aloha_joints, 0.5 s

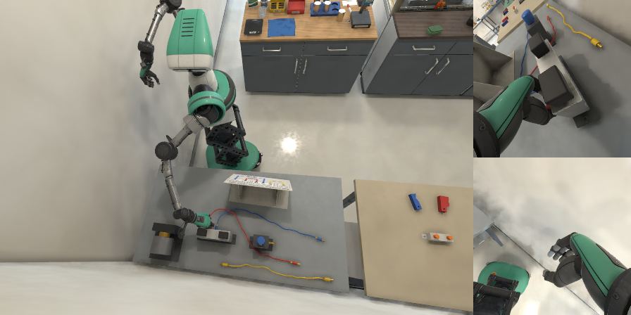R joints -7 136 49 133 125 -69 79, 291 -103 413, -25 14 -96, 95 -14 -27, 29, tips 15 25 124, 21 69 126, 4 69 125, -12 70 122, -28 72 109. L joints 79 20 113 71 -119 -56 85, 198 710 52, 10 6 -99, 95 -31 8, 8, tips 11 -37 124, 23 -59 125, 7 -61 125, -10 -40 59, -21 -40 54. Torso joints 366. Base. Camera -80 955 1355, 1 -43 -90, -97 22 -11
[1.377, 0.355, 1.967, 1.248, -2.069, -0.984, 1.481, 0.08, 0.011, -0.037, 0.124, 0.023, -0.059, 0.125, 0.007, -0.061, 0.125, -0.010, -0.040, 0.059, -0.021, -0.040, 0.054, -0.117, 2.380, 0.849, 2.318, 2.187, -1.204, 1.370, 0.30, 0.015, 0.025, 0.124, 0.021, 0.069, 0.126, 0.004, 0.069, 0.125, -0.012, 0.070, 0.122, -0.028, 0.072, 0.109, 0.366, 0.000, 0.000, 0.000]

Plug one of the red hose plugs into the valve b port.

[1.364, 0.383, 1.959, 1.194, -2.073, -0.993, 1.496, 0.00, 0.015, -0.056, 0.116, 0.022, -0.049, 0.121, 0.006, -0.052, 0.121, -0.010, -0.042, 0.056, -0.021, -0.041, 0.051, -0.124, 2.395, 0.854, 2.310, 2.190, -1.200, 1.374, 0.30, 0.015, 0.025, 0.124, 0.021, 0.069, 0.126, 0.004, 0.069, 0.125, -0.012, 0.071, 0.122, -0.028, 0.072, 0.109, 0.366, 0.000, 0.000, 0.000]
